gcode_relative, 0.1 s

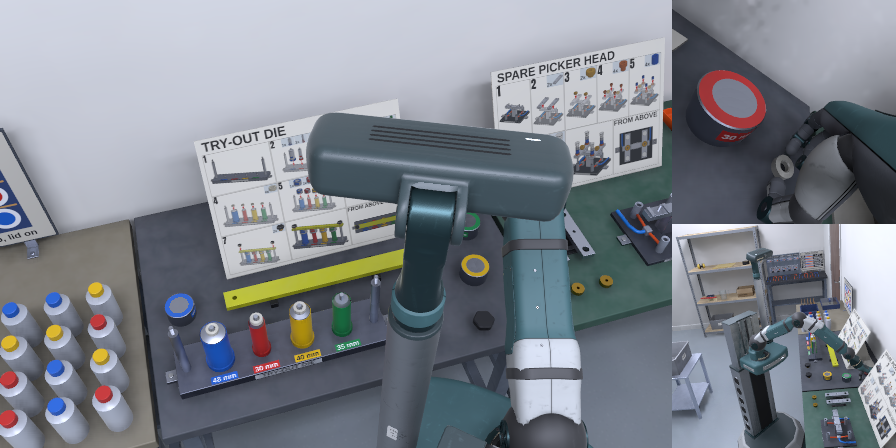R 675 332 -4, 0 0 -100, 89 46 0, 18, tips 17 24 106, 17 70 107, 6 43 74. Base. Camera -392 78 1166, 56 30 -77, 46 -89 -1

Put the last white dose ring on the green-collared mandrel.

G91 G1 X0.0 Y0.0 Z0.0 A0.0 B0.0 C0.0 S10.0
M100 (thumb) 0.0 3.6 -0.1
M100 (index) 0.0 -1.2 -0.2
